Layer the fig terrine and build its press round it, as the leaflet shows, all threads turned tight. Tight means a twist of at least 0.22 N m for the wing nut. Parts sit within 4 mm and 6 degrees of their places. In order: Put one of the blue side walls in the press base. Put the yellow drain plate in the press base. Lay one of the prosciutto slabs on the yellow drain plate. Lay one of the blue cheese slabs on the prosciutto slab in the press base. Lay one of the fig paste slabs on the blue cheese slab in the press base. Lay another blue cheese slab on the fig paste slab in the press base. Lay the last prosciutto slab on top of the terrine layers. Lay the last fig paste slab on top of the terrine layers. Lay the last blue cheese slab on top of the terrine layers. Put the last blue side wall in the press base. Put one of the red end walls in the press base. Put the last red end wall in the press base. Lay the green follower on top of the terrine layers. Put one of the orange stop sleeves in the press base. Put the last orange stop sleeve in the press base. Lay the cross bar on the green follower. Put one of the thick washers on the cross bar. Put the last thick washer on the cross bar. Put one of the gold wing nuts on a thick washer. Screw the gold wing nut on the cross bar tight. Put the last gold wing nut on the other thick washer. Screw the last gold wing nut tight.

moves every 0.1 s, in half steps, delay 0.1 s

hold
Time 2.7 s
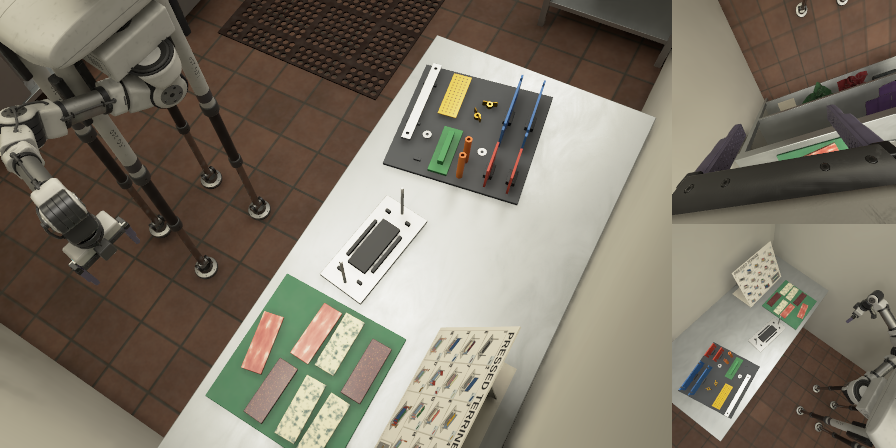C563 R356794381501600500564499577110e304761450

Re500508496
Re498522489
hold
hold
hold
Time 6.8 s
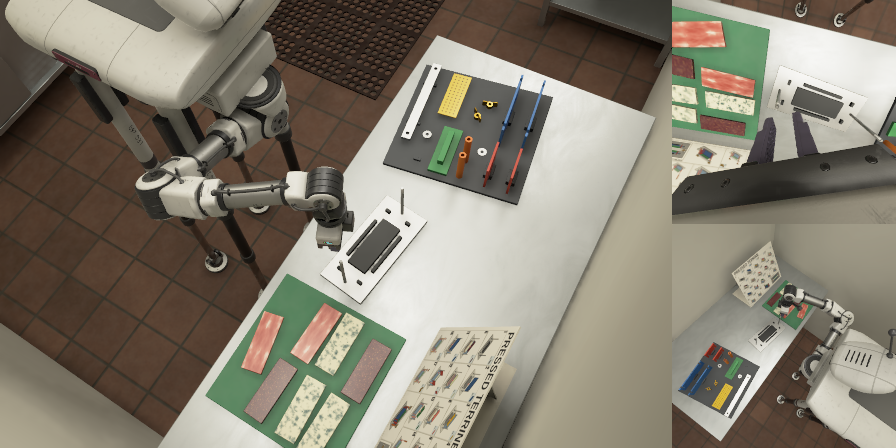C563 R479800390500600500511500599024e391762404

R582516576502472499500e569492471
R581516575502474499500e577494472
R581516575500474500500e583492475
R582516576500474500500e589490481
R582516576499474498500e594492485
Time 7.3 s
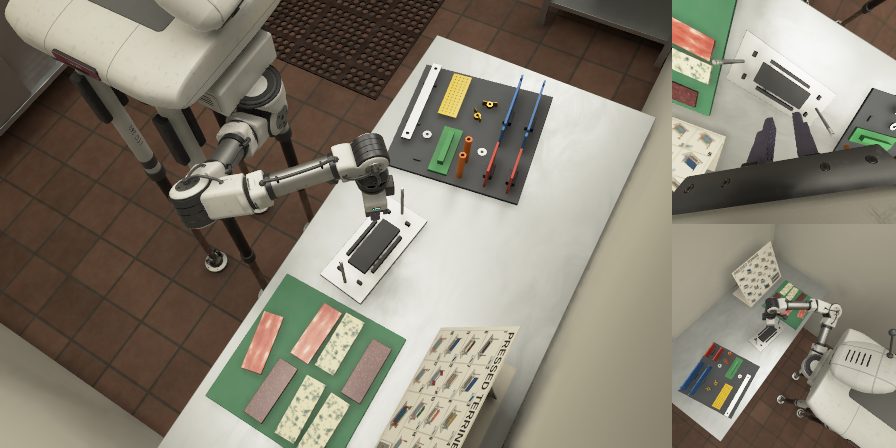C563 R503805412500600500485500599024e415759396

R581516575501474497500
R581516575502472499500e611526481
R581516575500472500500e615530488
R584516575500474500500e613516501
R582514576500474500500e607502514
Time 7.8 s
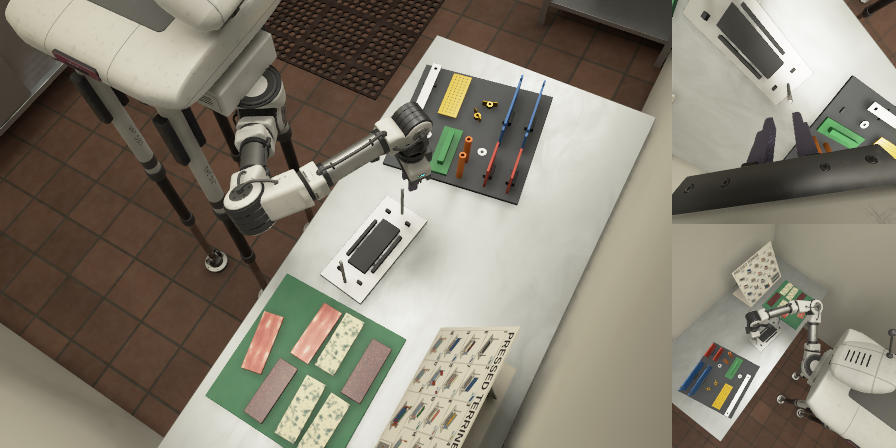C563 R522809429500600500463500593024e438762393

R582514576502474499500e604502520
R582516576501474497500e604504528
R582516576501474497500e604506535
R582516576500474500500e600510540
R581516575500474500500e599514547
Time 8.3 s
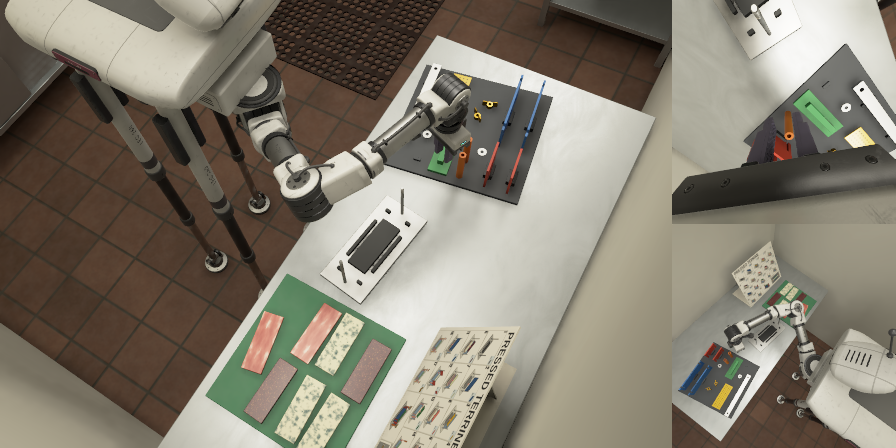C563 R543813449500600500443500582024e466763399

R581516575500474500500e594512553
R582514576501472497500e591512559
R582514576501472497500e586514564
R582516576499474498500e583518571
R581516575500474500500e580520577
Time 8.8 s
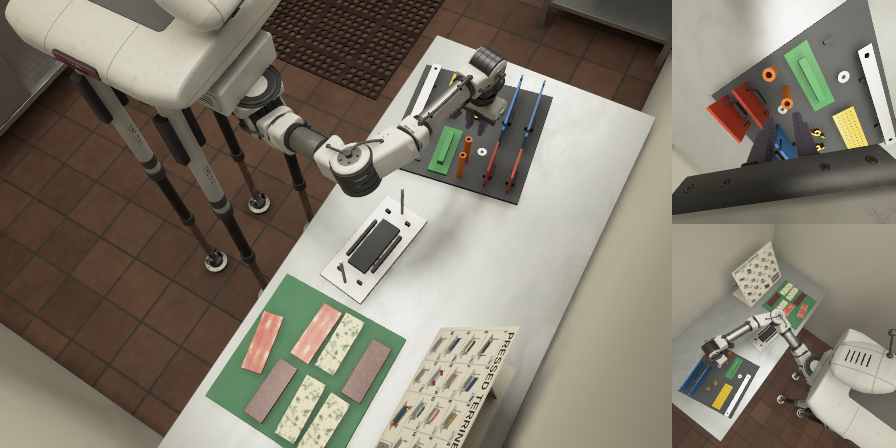C563 R567817471500600500423500564024e495767418

R581516575500474500500e574520582
R579514571501472497500e565518582
R574516567501470497500e559522584
R562516556502476499500e544512576
R549516545500486500500e531502566
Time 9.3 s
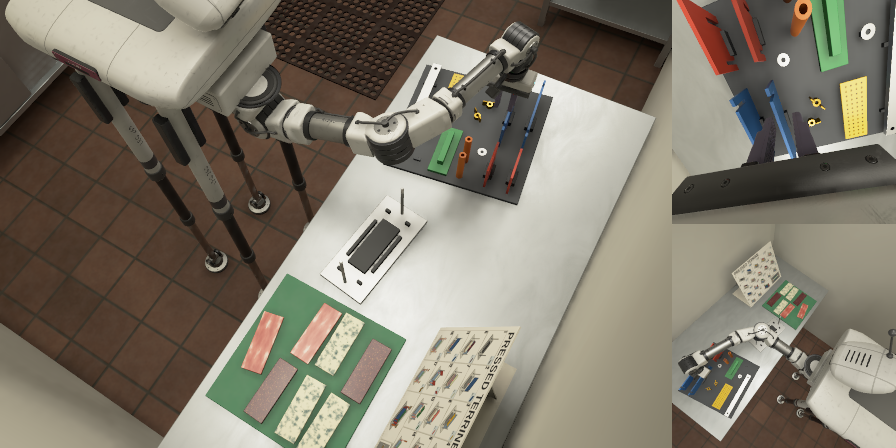C563 R585821487500600500410500545024e510772435

R534512528
R520510518
R511506507
hold
R500500500
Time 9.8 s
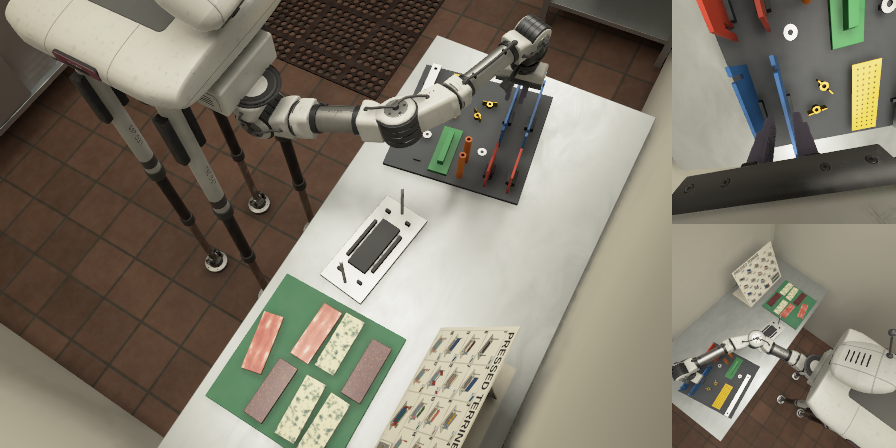C563 R592824493500600500409500541024e515773447

hold
R499504498
R497514499
R496526500500498500500
R496532500
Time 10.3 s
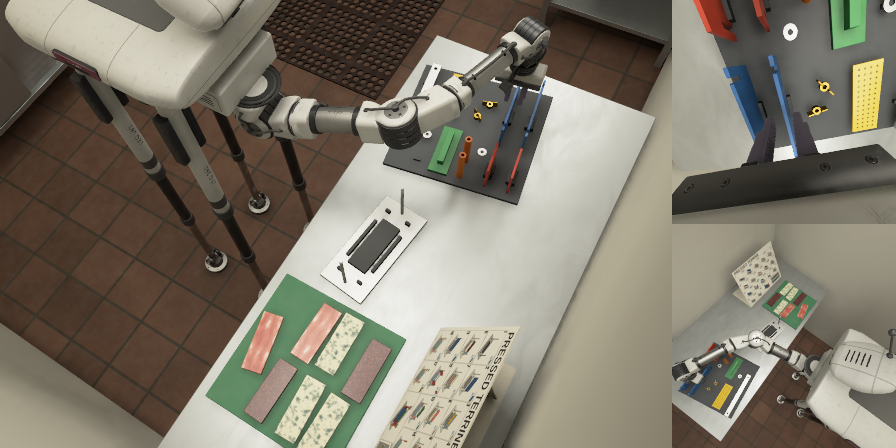C563 R591826493500600500409500541024e515774446

R498530501
R500524500
R500520500
R500512500
hold
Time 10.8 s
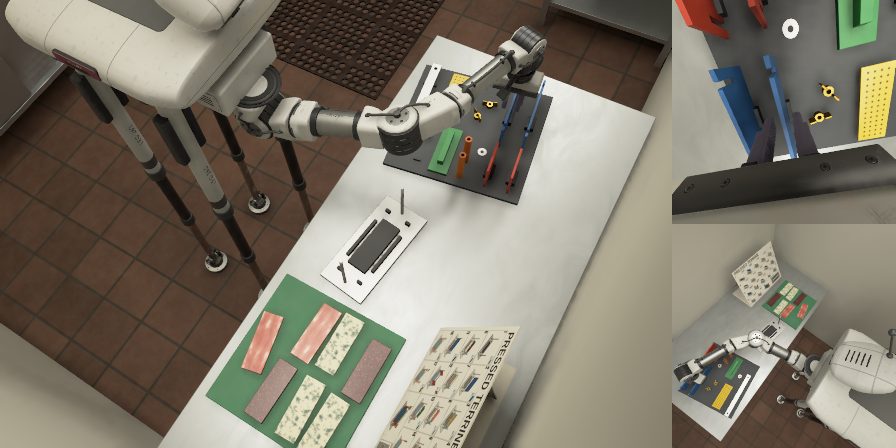C563 R591833493500600500409500540024e515778444

hold
R500498500500500500476
hold
R500500500
hold
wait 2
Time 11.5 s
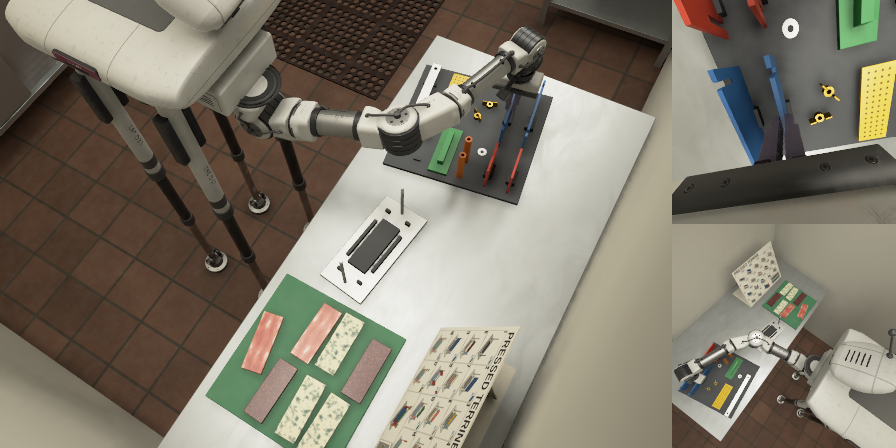C563 R591833493500600500409500540005e515778444

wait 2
R500480500
R499454498e496476505
R493426493500502500500e488458500
R484410486500506500500e485454495
R476400477500506500500e477448486
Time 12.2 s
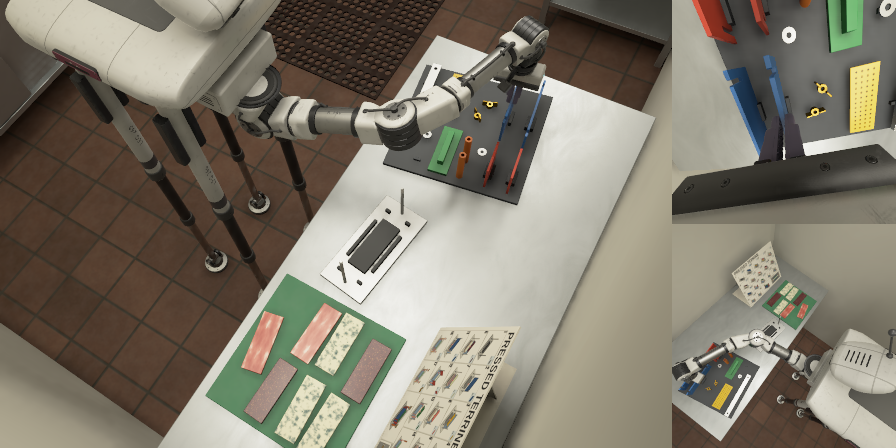C563 R590819492500600500409500542005e514771444

R469400469500506500500e473450479
R457410453500508500500e464452461
R446428442500508500500e454458444
R434452430500508500500e442468425
R427476423500506500500e435480418
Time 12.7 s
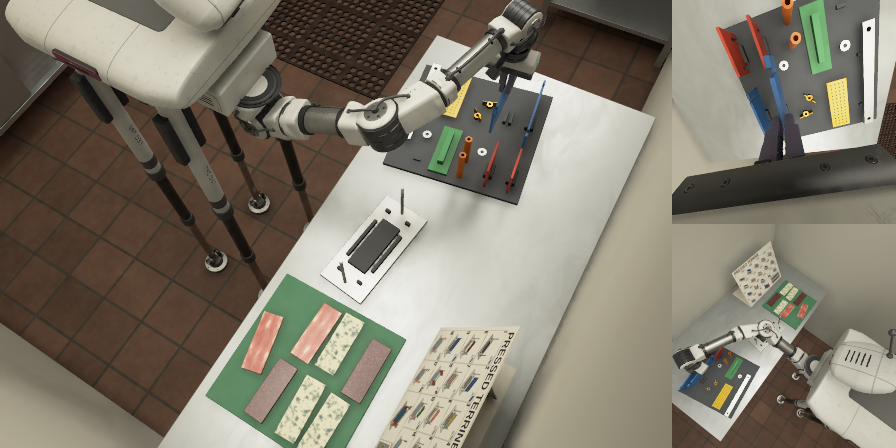C563 R579799481501600500412501547005e506761436

R425494420501506502500e429490415
R424506418499506503500e426496418
R424512418499506503500e421500422
R424514418500506500500e417504426
R424514418500506500500e414508433
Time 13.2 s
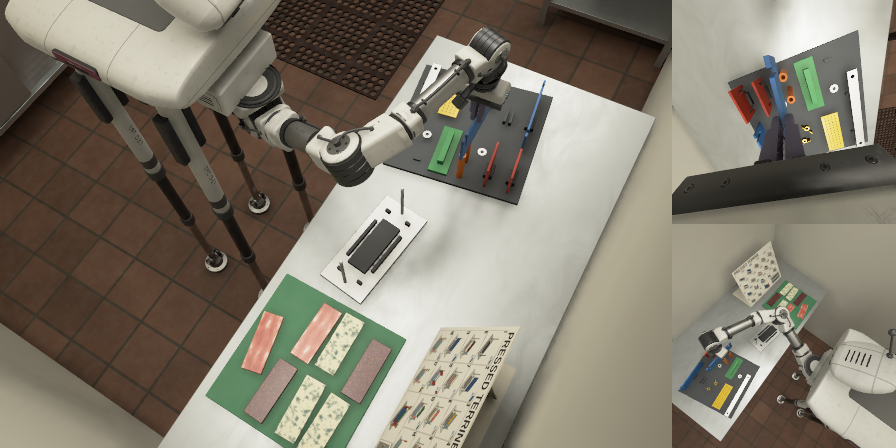C563 R559799461500600500415500552005e487758415

R424514418501506502500e413510439
R424514418501506502500e410512445
R425512420500506500500e410512452
R425512420498506501500e407514459
R425512420499506503500e407516463
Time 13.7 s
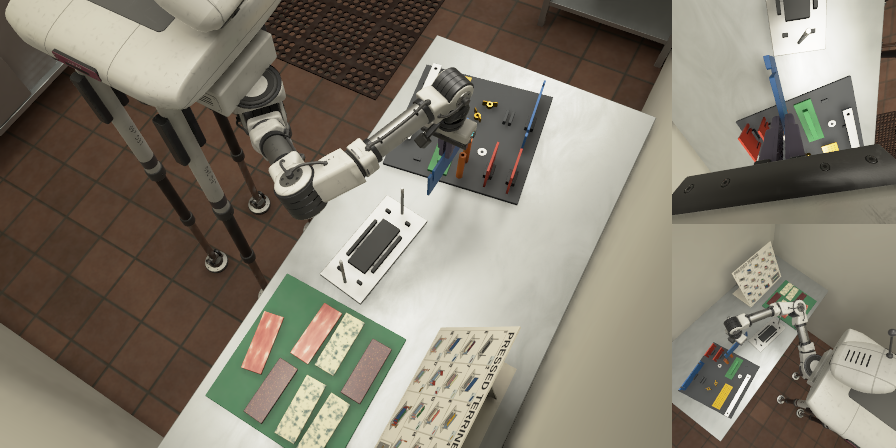C563 R539802440501600500418501557005e463760399

R424512418501506502500e403520468
R424510418500506500500e403520475
R423512421498506501500e406524480
R424514422498506501500e407524487
R426524421501506502500e408528491
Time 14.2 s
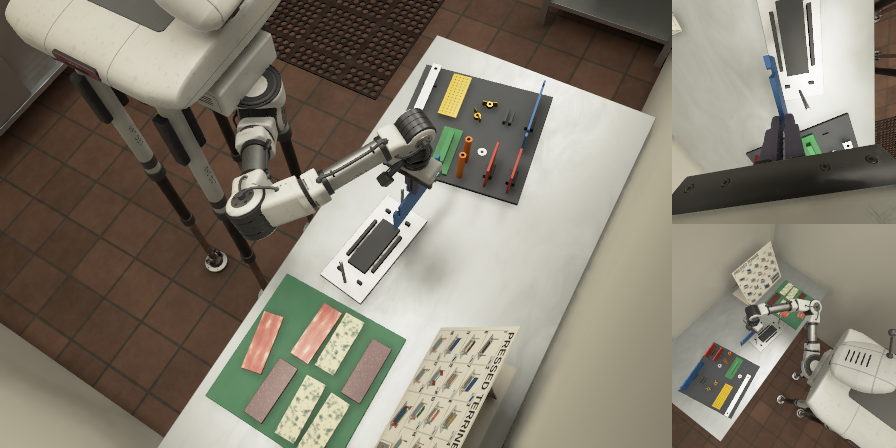C563 R517806417500600500421501561005e433767391

R430536424501506502500e412532495
R438550433500506500500
R449562444e429526503
R463564459e447506509
R474556474e465502508
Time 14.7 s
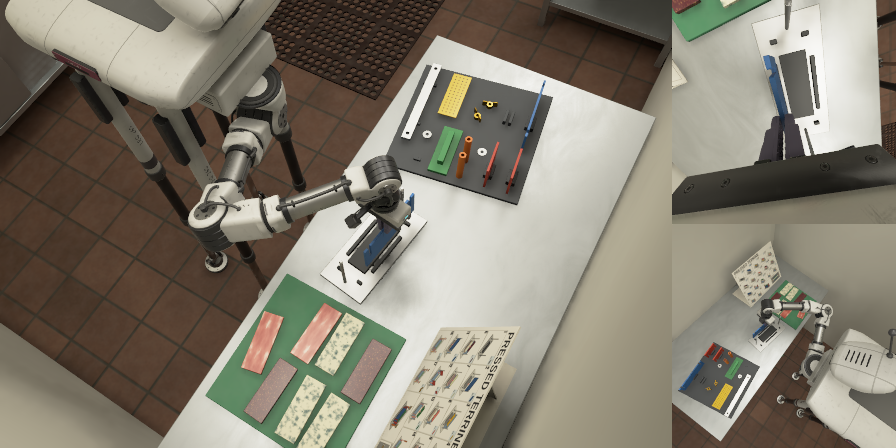C563 R503818401501600500424500564005e416774391

R487542487
R493530493
hold
R499504498
hold
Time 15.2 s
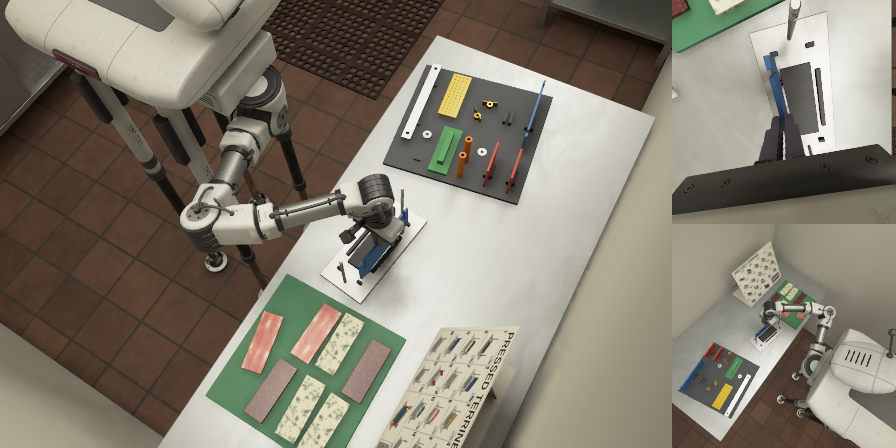C563 R500826398501600500424501564005e410776391

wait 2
R499502503501500502500
R499506503
R498510501
R500510500
R500510500
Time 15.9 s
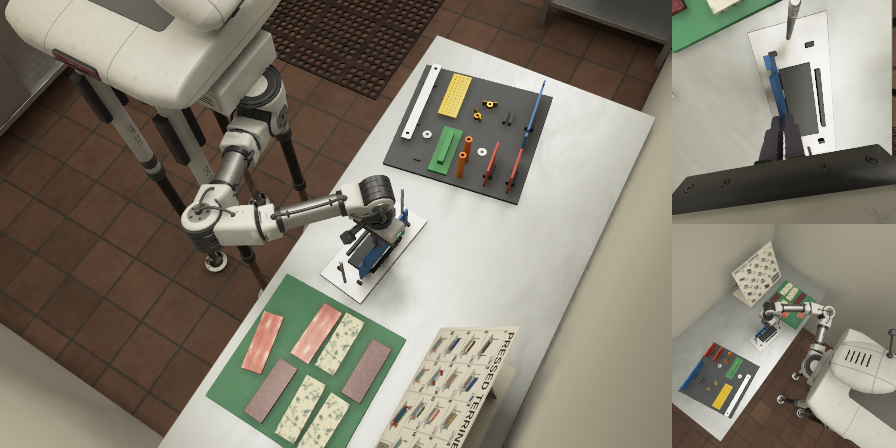C563 R500827399500600500423500564005e411777391

R500510500
R500510500
R500510500
R500510500
R500508500
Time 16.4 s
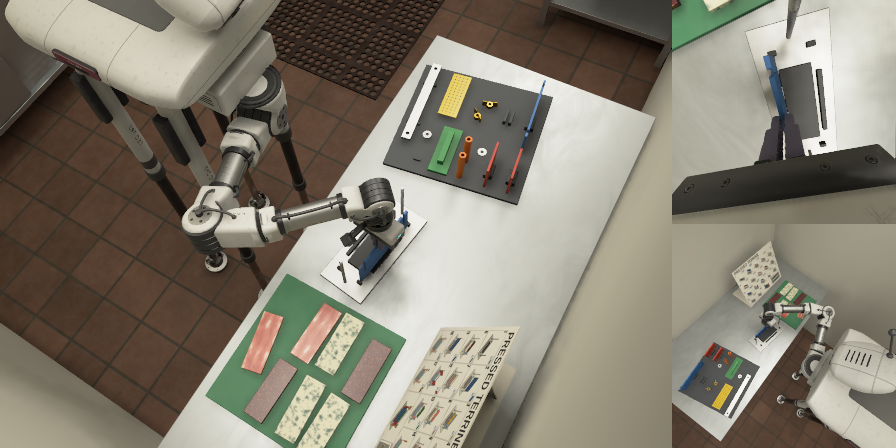C563 R500831399500600500423500564005e411779391

R500506500
R500504500
hold
hold
R500500500500500500510
R500500500501500502507
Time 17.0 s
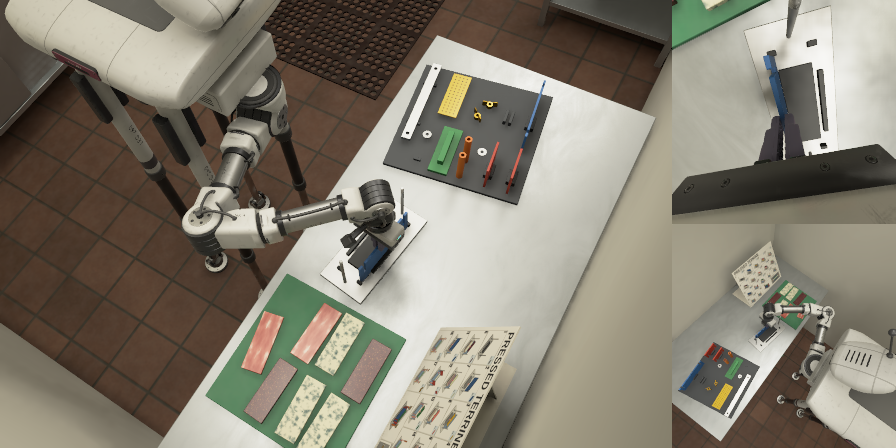C563 R500832399500600500423500564005e411779391

hold
R500500500500500500500
hold
hold
hold
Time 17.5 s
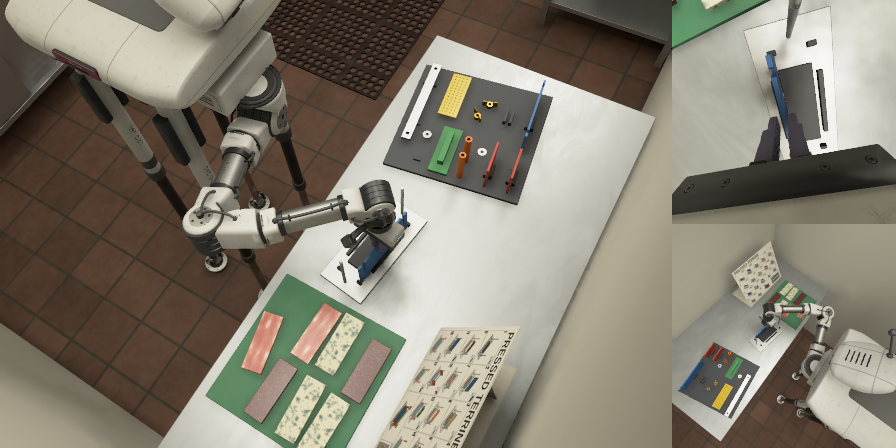C563 R500832399499600501423499564012e411779391

R500486500
R503472505500500500540e502480503
R514460531500498500540e520470502
R529460562500494500540e539468499
R541474585500492500540e558474495
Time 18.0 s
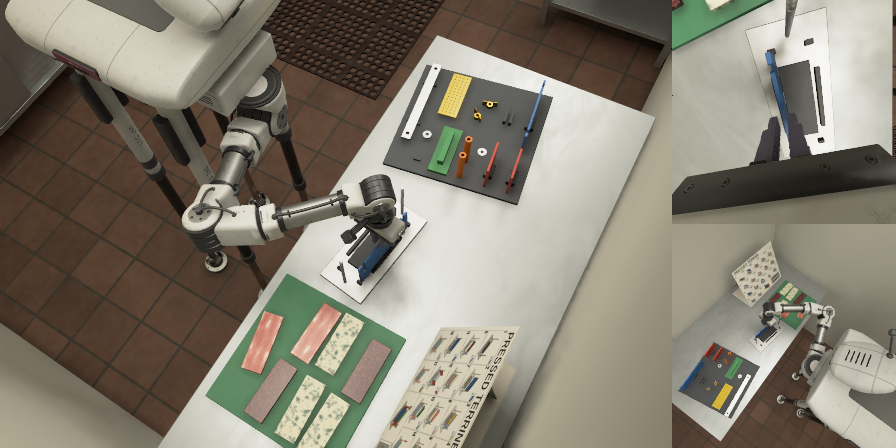C563 R501827401500600501423499564014e412776391

R545492597500492500533e569484493
R548506602500492500500e578486494
R548512602500494500500e583486498
R550514601500494500500e591486503
R549514599502494499500e594490508
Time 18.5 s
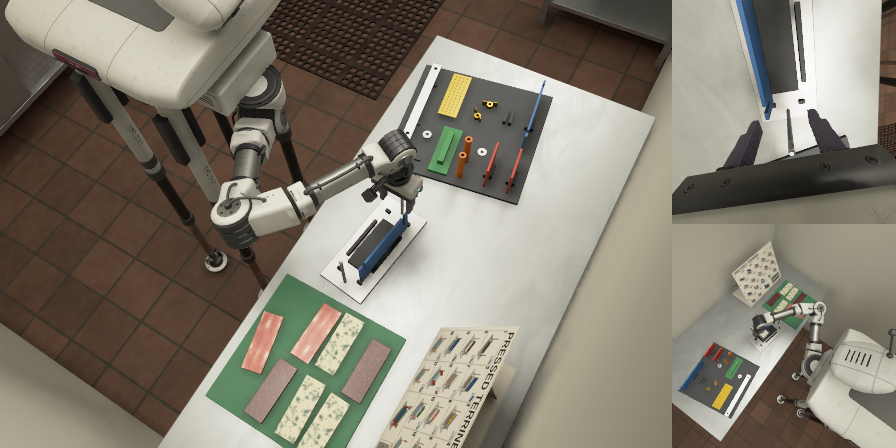C563 R514825428499600500419499558062e436770390

R547514600502494499500e596488514
R547512600502494499500
R548512602499492498500
R550512601499492498500e603492533
R548514602502494499500e602496540
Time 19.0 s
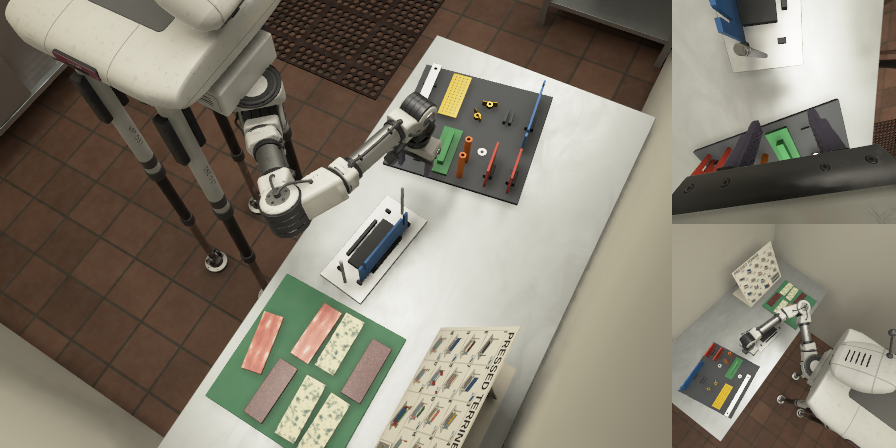C563 R526828452499600500416499554062e457768394

R547514600502494499500e599498547
R547514600502494499500e595500552
R549512599500494500500e594498562
R548512602500494500500e592504566
R548512602502492499500e586508571
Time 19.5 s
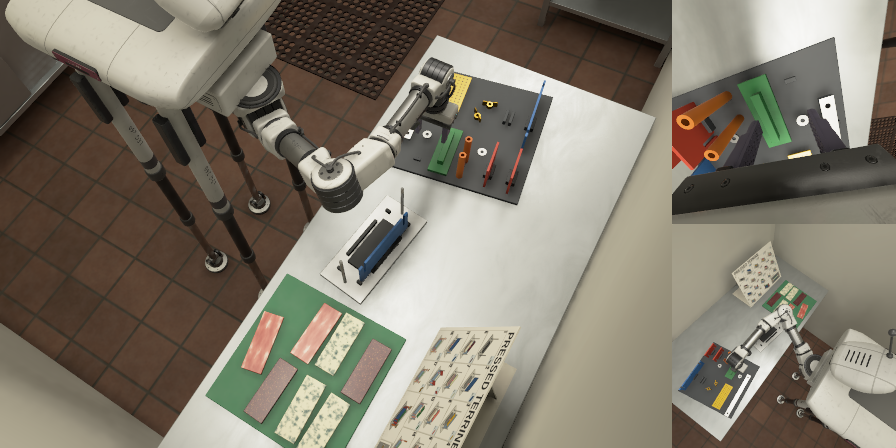C563 R539831478499600500413499549062e483767407

R547514600502492499500e579508576
R549512599501494497500
R546512598501494497500
R543514593500494500500
R538514577500494500500e547510572
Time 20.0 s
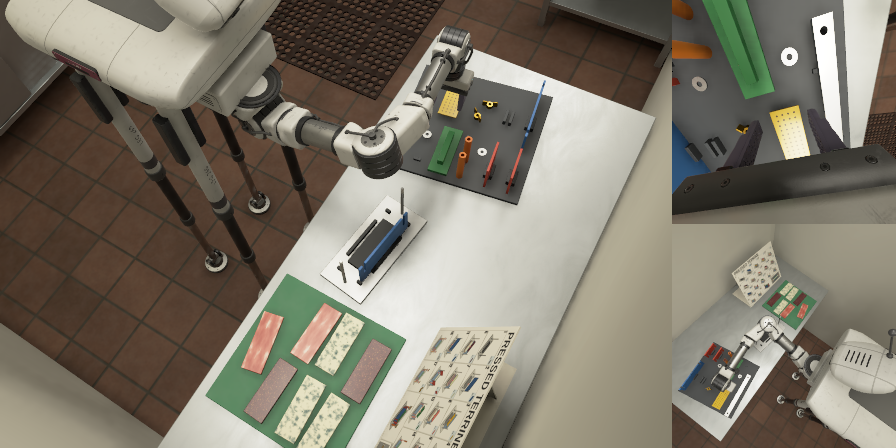C563 R552835506500600500410500543062e507771432

R530514561
R521512541501498497500
R511512526
R506506513
R502502503
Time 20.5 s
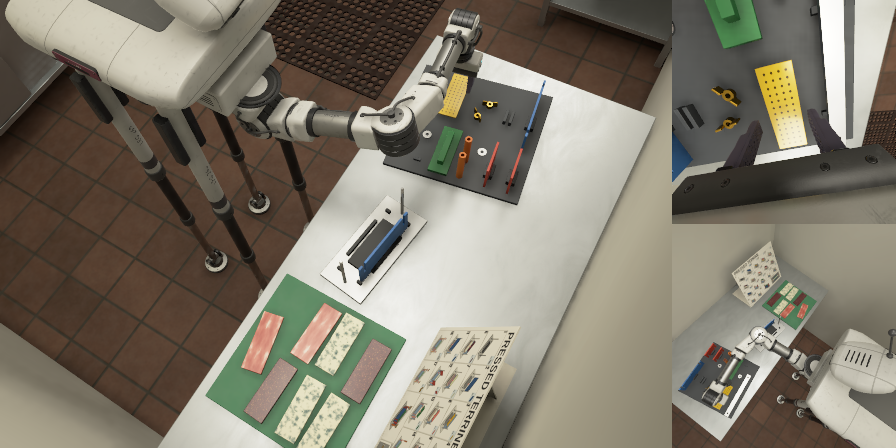C563 R558839518500600500409500541062e513773441

hold
hold
hold
R500510500
R500520500
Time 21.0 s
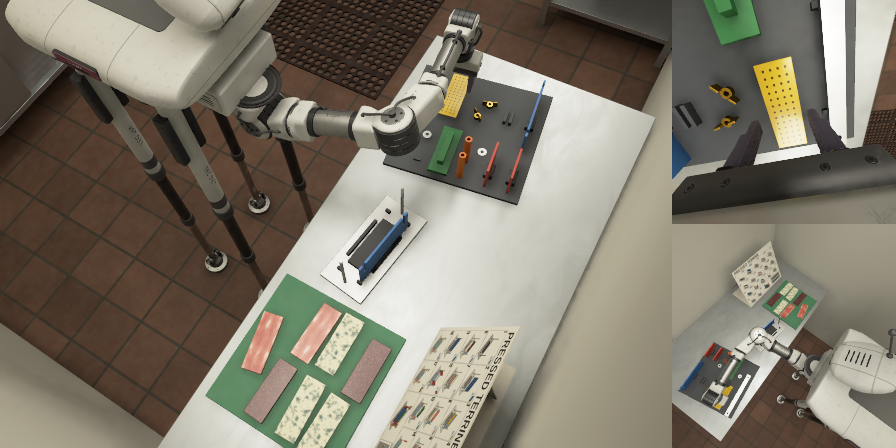C563 R559839519500600500409500541062e513773441

R500532500
R500536500
R500534500e503512501
R500528500e503510501
R498518501e502508499
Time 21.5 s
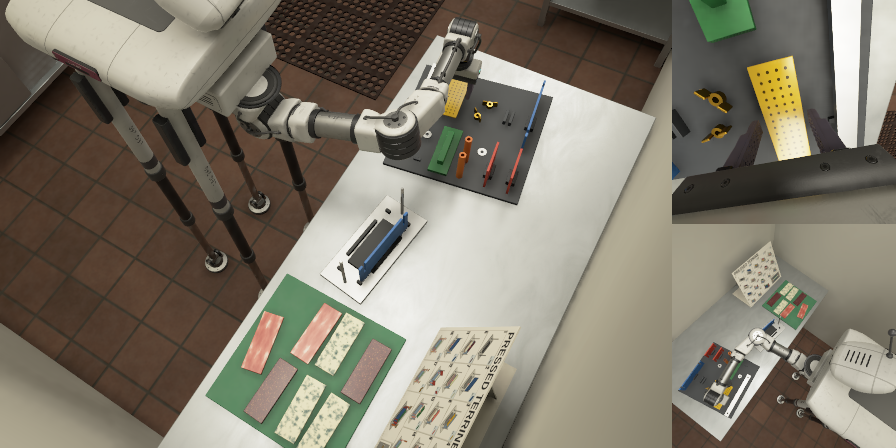C563 R559847519500600500409500541062e514777441

Re501500502
hold
R500498500500500500488
hold
hold
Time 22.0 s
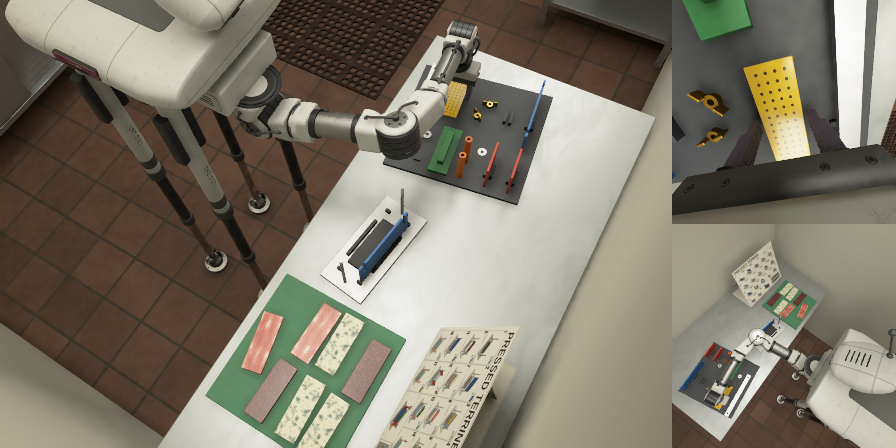C563 R558848519500600500409500541059e514777441

hold
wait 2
R500488500
R497478495
R477472470500502500500
R453476442500504500500
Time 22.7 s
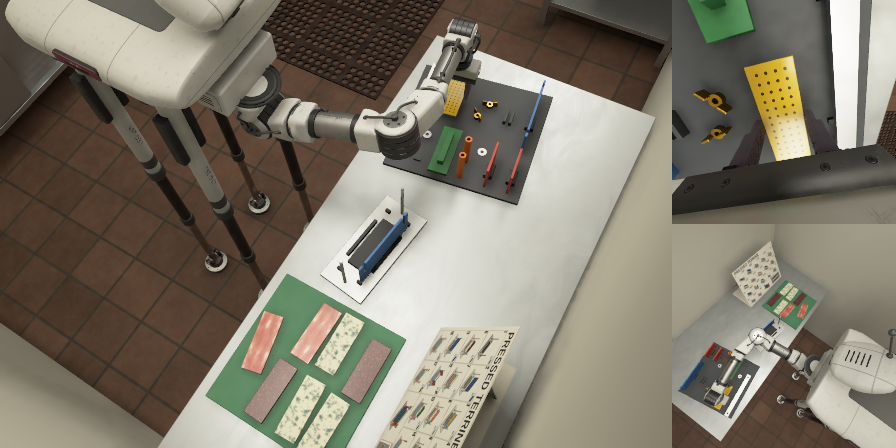C563 R557845517500600500409500541052e512775439

R437480421500506500500e447476418
R432486415500508500500e439476416
R430490414498508501500e433478417
R430492414499508503500e426480421
R430492414501508502500e418482424
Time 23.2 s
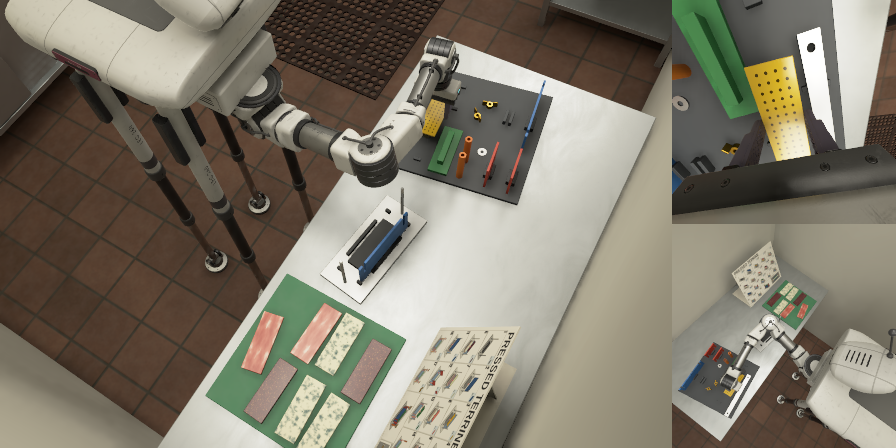C563 R541841498501600500411501546052e500771421

R430492414500506500500
R430490414498506501500
R430492414499506503500e401496434
R429492412499508503500e391492440
R431492411498508501500e385498446
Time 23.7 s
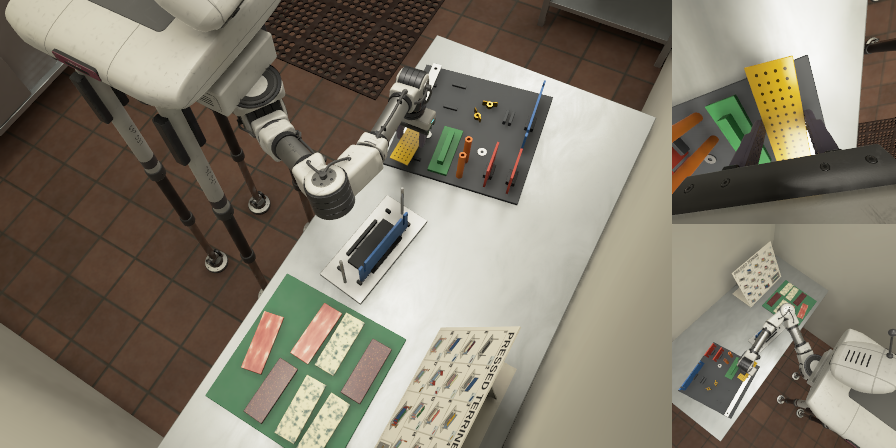C563 R521839473500600500415500552052e470768399

R436492410498508501500e379502452
R439492408500508500500e372502464
R441492407500508500500
R442494406499508503500
R446494404499506503500e374516490
